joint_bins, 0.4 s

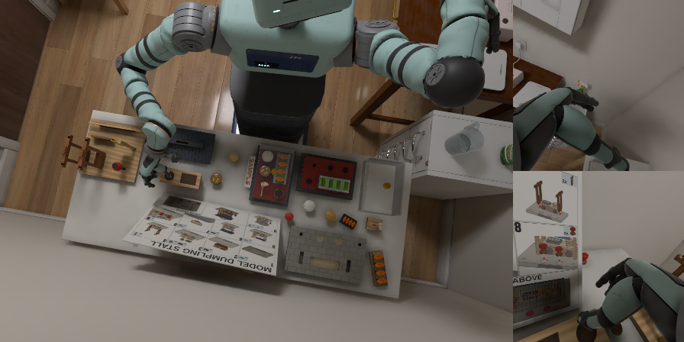R joints 8 50 -3 133 55 -110 130, 442 -339 115, 35 28 -89, 59 -80 -2, 30, tips 13 10 104, 12 68 105, 5 37 63. L joints 139 42 29 144 -9 163 75, 109 420 495, 92 10 -38, 25 -89 38, 81, tips 13 10 103, 18 -89 104, 3 -90 105. Torso joints 243. Base. Camera 528 -23 1184, -14 -1 -99, -11 99 0

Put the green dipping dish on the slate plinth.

72 133 155 128 99 173 109 94 128 128 128 128 128 128 128 128 128 127 127 128 128 128 128 128 255 128 128 128 128 128 128 128 128 128 128 128 128 128
